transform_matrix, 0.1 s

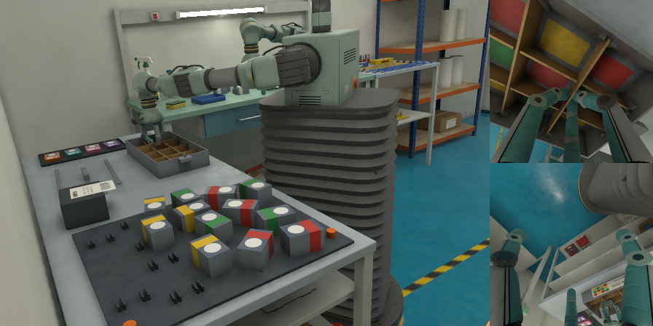R 384 -205 199, 0 1 -100, 10 100 1, 142, tips 0 -82 147, 71 41 147, -71 41 147. L 664 129 38, -5 2 -100, 88 48 -3, 0, tips 0 7 145, 8 -5 146, -6 -2 145. Base. Camera -382 1279 478, 46 -82 -34, -88 -47 -8
right matrix: -0.995 0.097 0.001 0.384 0.097 0.995 0.006 -0.205 -0.001 0.006 -1.000 0.199; gripper: 0.142; thumb: 0.000 -0.082 0.147; index: 0.071 0.041 0.147; middle: -0.071 0.041 0.147
left matrix: -0.478 0.877 -0.048 0.664 0.878 0.479 0.020 0.129 0.041 -0.032 -0.999 0.038; gripper: 0.000; thumb: 0.000 0.007 0.145; index: 0.008 -0.005 0.146; middle: -0.006 -0.002 0.145
base: 0.000 0.000 0.000

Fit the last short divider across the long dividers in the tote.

right matrix: -0.995 0.097 0.001 0.384 0.097 0.995 0.005 -0.204 -0.001 0.005 -1.000 0.199
left matrix: -0.478 0.877 -0.047 0.664 0.877 0.480 0.021 0.129 0.041 -0.032 -0.999 0.038; gripper: 0.009; thumb: 0.000 -0.006 0.137; index: -0.011 0.007 0.132; middle: 0.012 0.007 0.132
